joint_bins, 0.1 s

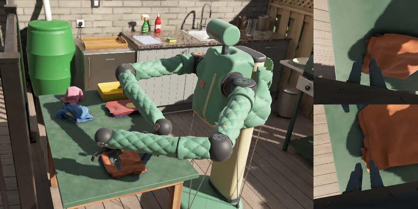R joints 91 -3 -101 94 -111 90 98, 676 292 886, 37 -13 -92, 0 -99 14, 16. L joints 83 46 -89 86 -75 98 -141, 810 292 886, -37 -13 -92, 0 -99 14, 16. Torso joints 625. Base. Camera 1233 1520 1856, -40 -81 -44, -91 41 7

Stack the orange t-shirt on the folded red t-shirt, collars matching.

128 128 128 128 128 128 128 88 128 127 128 128 128 128 128 86 128 128 128 128
